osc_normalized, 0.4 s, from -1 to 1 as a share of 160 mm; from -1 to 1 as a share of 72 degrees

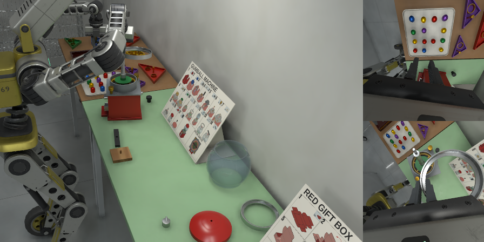R 410 5 363, 12 38 -92, 93 -37 -2, 12. L 379 363 233, 0 0 -100, 97 -26 0, 26. Base. Camera 29 -1518 1024, 34 77 -54, 92 -38 5

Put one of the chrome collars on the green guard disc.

[-0.162, 0.394, -0.121, 0.058, -0.026, 0.239, 0.99, 0.000, 0.000, 0.000, 0.000, 0.000, 0.000, 0.52, 0.000, 0.000, 0.000]
